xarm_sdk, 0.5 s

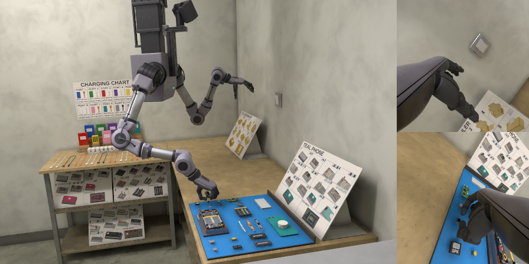R 333 -381 26, 0 1 -100, 98 18 0, 4, tips 15 33 108, 22 60 109, 5 43 74, -11 40 66, -27 38 60. L 480 345 444, 35 24 -91, -94 1 -35, 96, tips 15 12 123, 26 -105 124, 5 -106 125, -16 -106 122, -40 -102 103. Base. Camera 554 -1721 665, -18 96 -22, 98 17 -5
right.set_servo_cartesian([333.5, -380.6, 26.0, -180.0, -0.4, 100.5])
right.set_gripper_position(33)
right.move_thumb(15.3, 33.0, 108.2)
right.move_index(22.1, 60.2, 109.5)
right.move_middle(5.0, 43.3, 74.0)
right.move_ring(-11.3, 40.1, 66.0)
right.move_little(-27.0, 37.6, 59.6)
left.set_servo_cartesian([480.0, 345.3, 444.3, -158.7, 13.2, -85.7])
left.set_gripper_position(850)
left.move_thumb(15.0, 12.0, 123.1)
left.move_index(25.9, -105.4, 124.4)
left.move_middle(5.0, -106.2, 125.3)
left.move_ring(-16.1, -106.3, 121.7)
left.move_little(-39.7, -102.0, 103.2)
base.move(0.0, 0.0, 0.0)

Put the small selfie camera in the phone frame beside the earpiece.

right.set_servo_cartesian([333.7, -380.5, 14.3, -180.0, -0.4, 100.5])
right.set_gripper_position(26)
right.move_thumb(15.2, 34.5, 108.2)
right.move_index(22.2, 59.8, 109.5)
right.move_middle(5.0, 43.3, 73.6)
right.move_ring(-11.4, 40.1, 65.5)
right.move_little(-27.1, 37.6, 59.4)
left.set_servo_cartesian([480.1, 345.3, 444.3, -158.7, 13.2, -85.7])
left.move_thumb(15.0, 11.9, 123.1)
